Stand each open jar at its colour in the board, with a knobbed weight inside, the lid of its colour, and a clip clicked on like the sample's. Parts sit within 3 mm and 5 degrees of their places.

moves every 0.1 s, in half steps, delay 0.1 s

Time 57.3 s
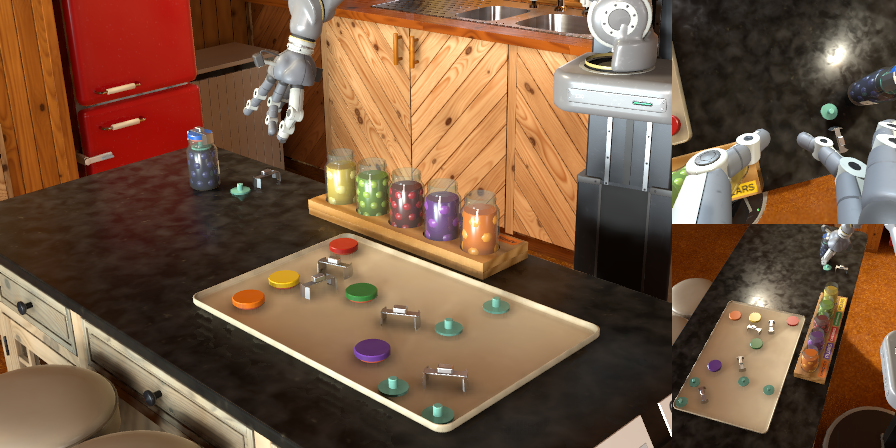C522 R458659781467593485461501592036t500469676i530621661m500528678r470625657e560539765

R436526557500536507500
R436532557500532507500
R440538552501524506500i500503497
R447546548501518506500
R455554541500512504500i500503497
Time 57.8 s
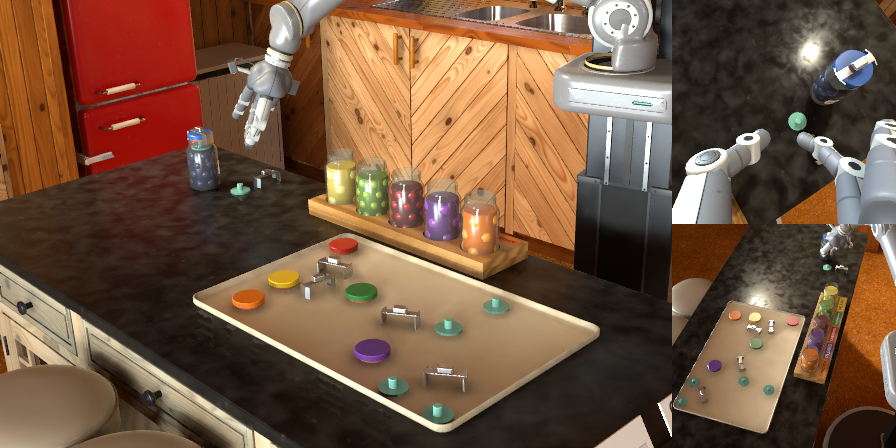C522 R441667796460591495488501599036t500469676i530619662m500528678r470625657e550555766

R466560532i500503497
R477564523501502502500i500506494
R487560513
R493548504
R498530501
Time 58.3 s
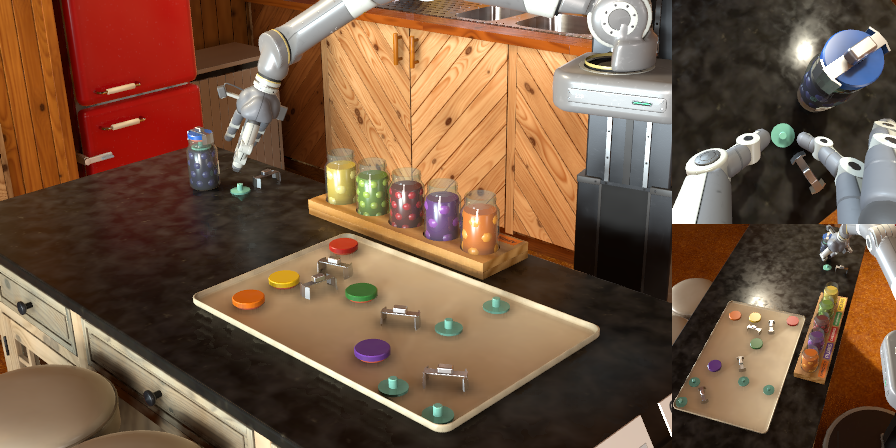C522 R434684803459591496492501600036t500469676i530618663m500528678r470625657e544576770

R500512500501500502500
hold
hold
hold
hold
R503510501t500505500m500495500
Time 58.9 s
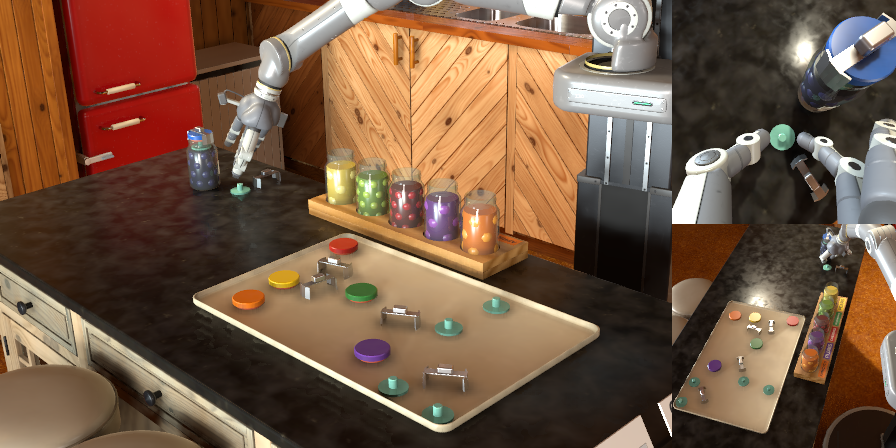C522 R433686803458591497492500600036t500469676i530619662m500528678r470625657e543578770

R503522501
R503536501t500505500
R500542500t500505500m500495500
R503538501t500505500m500495500
R501524502t500505500
